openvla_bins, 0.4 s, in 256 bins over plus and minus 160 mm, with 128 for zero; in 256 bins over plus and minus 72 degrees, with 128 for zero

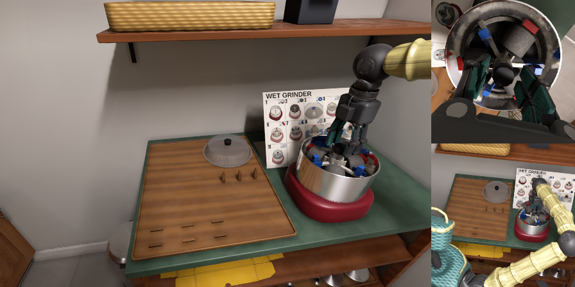R 377 3 632, 1 83 56, 37 52 -77, 54. Base. Head 8 34. Camera 567, 0 -83 -56

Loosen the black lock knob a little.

128 130 129 128 128 128 122 128 128 128 128 128
